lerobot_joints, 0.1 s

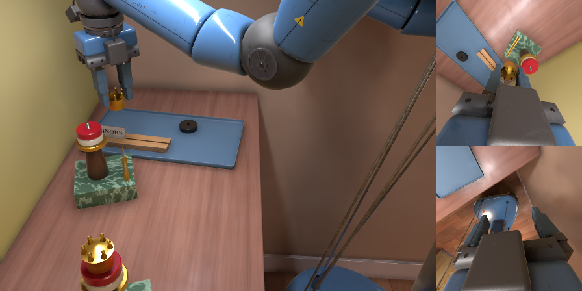R joints 3 -20 127 0 -102 -2, 324 -225 147, 9 0 -100, 0 -100 0, 94. L joints -9 25 84 0 -109 158, 573 139 201, 0 0 -100, 52 86 -1, 34. Torso joints 823. Camera 152 677 561, 30 -75 -58, -93 -38 1
{"right_j1.pos": 2.6, "right_j2.pos": -20.1, "right_j3.pos": 126.8, "right_j4.pos": 0.4, "right_j5.pos": -101.8, "right_j6.pos": -2.5, "right_grip.pos": 100, "left_j1.pos": -8.6, "left_j2.pos": 25.2, "left_j3.pos": 84.1, "left_j4.pos": 0.3, "left_j5.pos": -109.5, "left_j6.pos": 157.6, "left_grip.pos": 37, "t1.pos": 823.0}

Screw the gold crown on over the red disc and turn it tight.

{"right_j1.pos": 2.6, "right_j2.pos": -20.1, "right_j3.pos": 126.8, "right_j4.pos": 0.4, "right_j5.pos": -101.8, "right_j6.pos": -2.5, "right_grip.pos": 100, "left_j1.pos": -5.2, "left_j2.pos": 28.0, "left_j3.pos": 79.3, "left_j4.pos": 0.2, "left_j5.pos": -107.1, "left_j6.pos": 166.5, "left_grip.pos": 23, "t1.pos": 823.0}
